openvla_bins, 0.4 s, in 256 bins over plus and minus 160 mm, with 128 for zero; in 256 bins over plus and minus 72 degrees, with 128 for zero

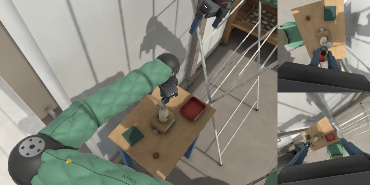R 249 -246 904, -20 56 81, 84 -33 43, 110. L 109 20 996, 5 54 84, -41 -75 52, 25. Camera 1100, -6 -54 -84

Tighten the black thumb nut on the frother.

128 128 128 128 128 128 255 128 128 128 130 148 157 0
